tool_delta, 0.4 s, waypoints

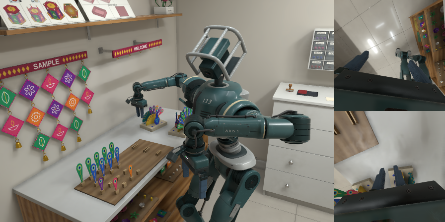R -208 715 1715, 3 100 4, -79 0 62, 24. L 71 552 725, 0 100 0, -36 0 93, 110. Base. Camera 1632, -1 37 93, 100 3 0

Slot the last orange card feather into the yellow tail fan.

R620412498500505495500 L500500499 B500500500
